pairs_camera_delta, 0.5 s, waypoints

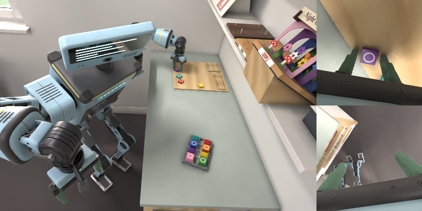R -227 231 586, -5 72 70, -62 52 -58, 110. L 144 -279 1493, -5 72 69, 77 47 -43, 50. Base. Camera 856, 5 -72 -70

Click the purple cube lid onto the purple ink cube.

R: position x=+0 y=+0 z=+0 | L: position x=+0 y=+1 z=+1 rotation rx=+0.0 ry=+0.0 rz=-0.1 grip=-39
